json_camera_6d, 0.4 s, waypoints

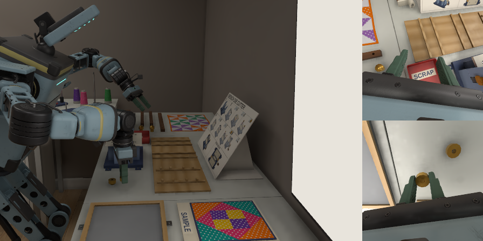R -199 199 1147, -1 96 26, -32 -25 91, 26. L -183 -68 1683, 65 76 -3, -33 25 -91, 61. Base. Camera 554, 2 -96 -26
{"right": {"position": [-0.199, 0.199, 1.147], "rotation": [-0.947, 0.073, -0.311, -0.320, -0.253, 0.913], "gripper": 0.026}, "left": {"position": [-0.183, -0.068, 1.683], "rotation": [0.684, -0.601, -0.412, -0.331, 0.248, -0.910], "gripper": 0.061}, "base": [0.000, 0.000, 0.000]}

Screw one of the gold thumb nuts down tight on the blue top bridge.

{"right": {"position": [-0.199, 0.082, 1.230], "rotation": [-0.879, 0.107, -0.464, -0.476, -0.246, 0.845], "gripper": 0.000}, "left": {"position": [-0.182, -0.068, 1.684], "rotation": [0.684, -0.601, -0.412, -0.331, 0.247, -0.911], "gripper": 0.061}, "base": [0.000, 0.000, 0.000]}
